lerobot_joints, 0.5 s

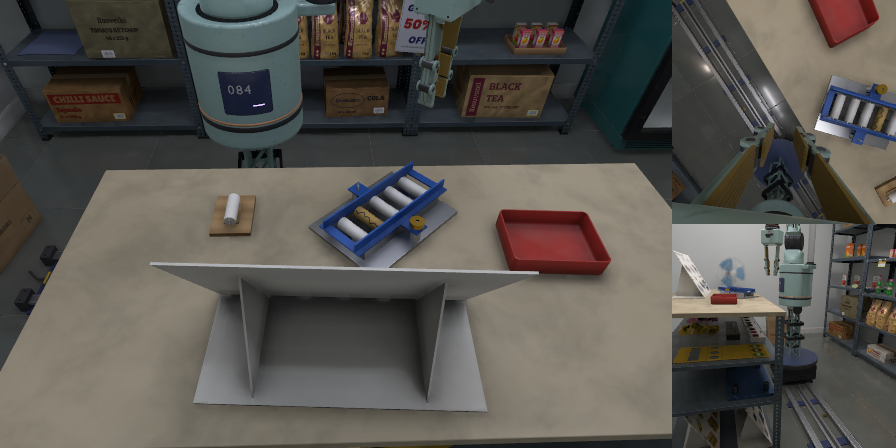R joints -51 30 136 0 14 6, 358 403 1022, 0 0 -100, 71 -71 0, 40. Torso joints 239. Base. Camera 1193 85 1495, -70 10 -71, 13 99 1
{"j1.pos": -51.0, "j2.pos": 30.0, "j3.pos": 136.4, "j4.pos": -0.2, "j5.pos": 13.5, "j6.pos": 6.3, "grip.pos": 23, "t1.pos": 238.7, "forward.pos": 0.0, "left.pos": 0.0, "turn_left.pos": 0.0}

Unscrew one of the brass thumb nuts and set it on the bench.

{"j1.pos": -51.0, "j2.pos": 30.0, "j3.pos": 136.5, "j4.pos": 0.1, "j5.pos": 13.3, "j6.pos": 6.1, "grip.pos": 23, "t1.pos": 238.7, "forward.pos": -5.2, "left.pos": -55.4, "turn_left.pos": 14.5}
